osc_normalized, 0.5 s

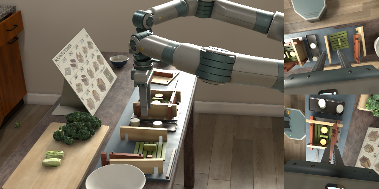R 703 -27 149, -1 -1 -100, 100 -1 -1, 12. L 643 288 165, 0 0 -100, 0 100 0, 46. Base. Camera 303 1793 976, 20 -88 -44, -98 -20 -5

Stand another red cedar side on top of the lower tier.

[0.067, 0.105, -0.078, 0.005, -0.001, 0.002, 1.00, 0.000, -0.002, 0.001, 0.000, 0.000, 0.000, 0.28, 0.000, 0.000, 0.000]
